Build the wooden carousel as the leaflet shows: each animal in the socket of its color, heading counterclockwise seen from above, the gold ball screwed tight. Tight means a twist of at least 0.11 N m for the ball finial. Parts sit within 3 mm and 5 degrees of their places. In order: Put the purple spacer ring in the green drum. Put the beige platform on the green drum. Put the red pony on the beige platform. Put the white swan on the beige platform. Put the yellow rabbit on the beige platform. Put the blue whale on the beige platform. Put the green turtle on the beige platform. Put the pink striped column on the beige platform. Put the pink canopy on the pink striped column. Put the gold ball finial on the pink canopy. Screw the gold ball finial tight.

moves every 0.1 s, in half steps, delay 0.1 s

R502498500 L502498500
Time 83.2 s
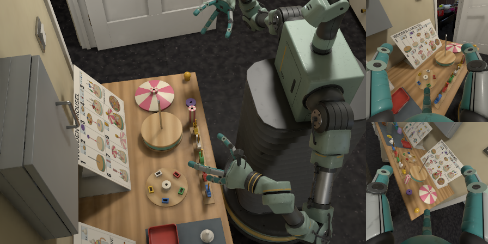C555 R520767548447537424418500557142t500418647i571541647m429541647e576810607 L514774408423525559550466579142t500582647i571459647m429459647e598817366

R502494500 L502494500
R502484500e500486500 L502484500e498486500
R502470500e500472500 L502470500e500472500
R502454500e500456500 L502454500e500456500
R504444500e496446502 L504442498e498446498
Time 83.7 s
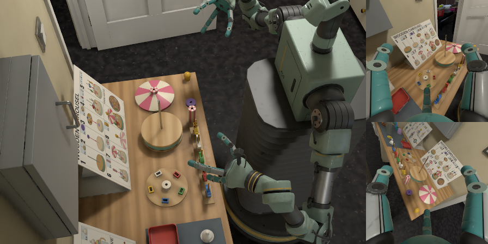C555 R520765548447537423418500557142t500418647i571541647m429541647e575807607 L514772408423525559550466579142t500582647i571459647m429459647e598815366

R504434498e493438505 L504434498e493440493
R502438498e494440503 L502438498e494442495
R502442500e498444502 L502444500e496446500
R502446500e500450498 L502448500e500450502
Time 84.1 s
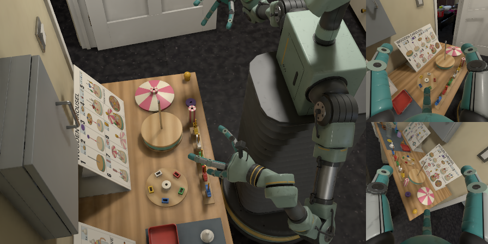C555 R520755548447537424418500557142t500418647i571541647m429541647e574797608 L514762408423525559550466580142t500582647i571459647m429459647e597805365

R502446500e500448498 L502446500e500448502
R502446500e500448498 L502446500e500448500
R502446500e500448500 L502446500e500448500
R502446500e500448500 L502444500e498448500
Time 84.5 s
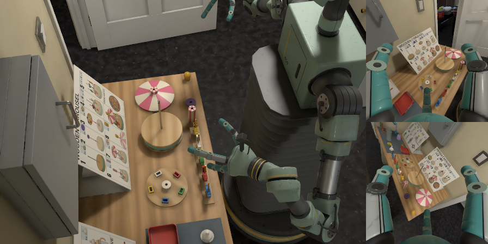C555 R520746548447537424418500557142t500418647i571541647m429541647e574788608 L514753408423525559550466579142t500582647i571459647m429459647e597796365

R502444500e500446500 L502444500e498446500
R502444498e500446500 L502444500e498446500
R504446498e500448498 L502446500e502448502
R504450498e504452496 L502450500e504450504
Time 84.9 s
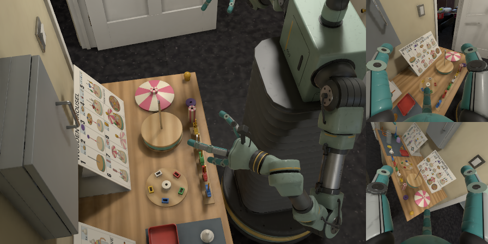C555 R520736548447537424418500557142t500418647i571541647m429541647e574779608 L514743408423525559550466579142t500582647i571459647m429459647e597787365

R504458500e511458491 L502458500e509456509
R502470500e509470493 L504470498e507470509
Le504484504
hold
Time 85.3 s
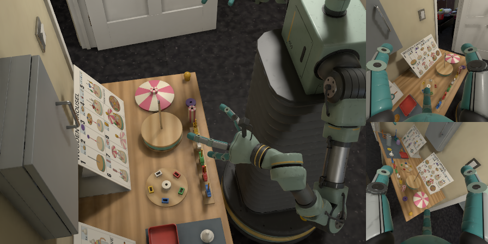C555 R520729548447537424418500557142t500418647i571541647m429541647e575771607 L514736408423525559550466579142t500582647i571459647m429459647e598779366

L502498500
hold
hold
hold
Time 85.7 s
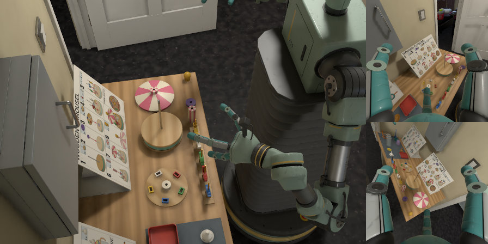C555 R520729548447537424418500557142t500418647i571541647m429541647e576771607 L514736408423525559550466579142t500582647i571459647m429459647e598779366

B499502500
B497510500
B494522501
B491535502
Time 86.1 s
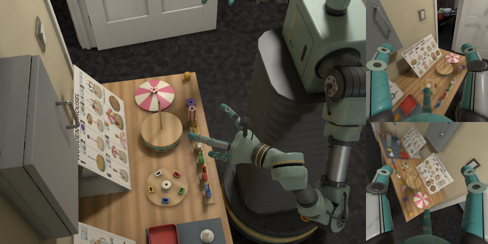C555 R521729548447537423418500557142t500418647i571541647m429541647e576771605 L515735407423525559550466580142t500582647i571459647m429459647e599779365

B488546502
B485555502
B483561503
B482564503
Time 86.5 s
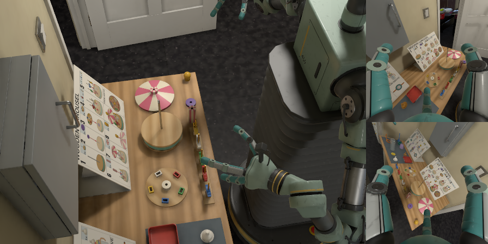C555 R529729526448537423417500556142t500418647i571541647m429541647e582771589 L524736386423525559550466580142t500582647i571459647m429459647e608779348

B483563503
B484558503
B486551503
B488542502
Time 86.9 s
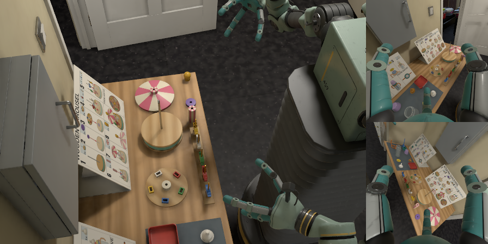C555 R540728501448537423417500556142t500418647i571541647m429541647e593771564 L536736361422525558549466580142t500582647i571459647m429459647e619779324

B492531501
B495518500
hold
hold
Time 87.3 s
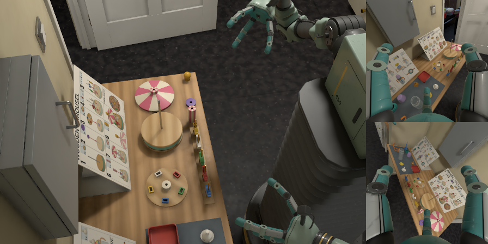C555 R544728490448537423417500555142t500418647i571541647m429541647e598771551 L541736349422524558549466580142t500582647i571459647m429459647e625778311

hold
hold
hold
hold
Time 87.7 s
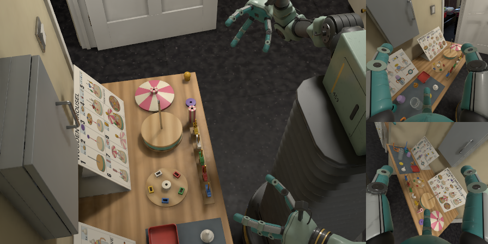C555 R543729492449537423417500555142t500418647i571541647m429541647e598771551 L540735352422525558549466580142t500582647i571459647m429459647e625779311

hold
hold
hold
R514496498491490491500t500503500i497498500m503498500
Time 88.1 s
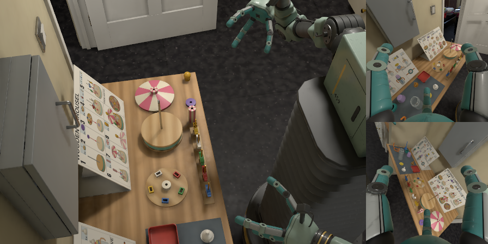C555 R544728491449537423417500555142t500418647i571541647m429541647e598771551 L540735351422525558549466580142t500582647i571459647m429459647e625779311

R527494489480478482500t500512500i490494500m510494500
R543488479464462466500i490494500m510494500
R549484473451452454500t500510499i491495499m509495499
R553476478440446445500t500506500i491495500m509495500
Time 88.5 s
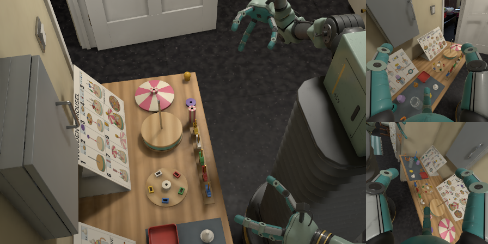C555 R549727489465531412411518542124t500430647i561535647m439535647e597773549 L540735351422525558549466580142t500582647i571459647m429459647e625779311

R550470485434446438500t500505500i490495500m510495500e466556430
R540464498431446432500t500505500i490494500m510494500
R529462507428448428500t500507500i490494500m510494500
R514466516428450422500t500508500i490494500m510494500
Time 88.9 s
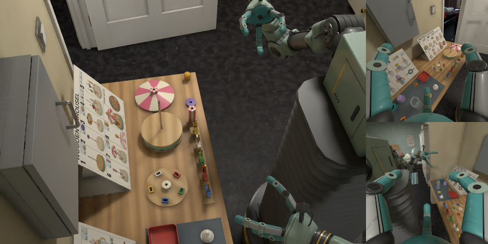C555 R558722486502499400419559498102t500437647i549528647m451528647e592781538 L540735351422525558549466580142t500582647i571459647m429459647e625779311

R502472520431452418500t500508500i490494500m510494500
R487482523435454412500t500508500i490494500m510494500
R477494524438454409500t500509500i490495500m510495500
R466508520442454405500t500509500i495497500m505498500
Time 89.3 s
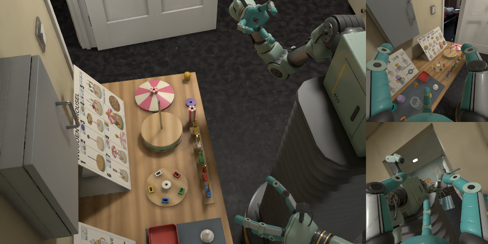C555 R558716490517453413463579451076t500447647i537521647m463521647e591792522 L540735351422525558549466580142t500582647i571459647m429459647e625779311

R458518515446454403500t500511500i496498500m504498500
R449530508451454402500i499499500m501499500
R443538506453454402500t500506499i490494497m511493497
R439548505453456400500t500503500i499499500m501499500
